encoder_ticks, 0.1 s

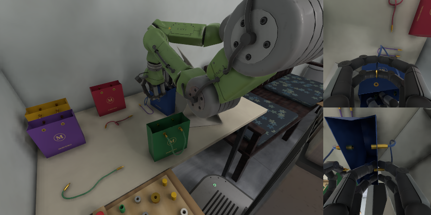R joints -22 10 51 31 136 138 -116, 465 -6 141, -31 1 -95, -4 -100 0, 0, tips 18 -5 146, 18 7 146, -18 7 146, -18 -5 146. L joints -16 -13 33 87 136 121 -28, 470 100 124, 17 0 -99, 99 -3 17, 0, tips 18 8 131, 18 -6 131, -18 -9 130, -18 9 130. Torso joints 821. Base. Camera -17 477 509, 60 -54 -59, -67 -74 -2
1796,2158,2625,2399,3592,3613,724,0,18,-5,146,18,7,146,-18,7,146,-18,-5,146,1870,1906,2422,3034,3600,3419,1729,0,18,8,131,18,-6,131,-18,-9,130,-18,9,130,821,0,0,2048

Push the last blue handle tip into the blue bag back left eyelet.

1796,2159,2624,2399,3593,3613,724,0,18,11,138,18,-16,134,-18,-16,133,-18,16,135,1858,1907,2422,3033,3597,3421,1740,0,18,-14,112,18,25,102,-18,20,105,-18,-21,104,821,0,0,2048
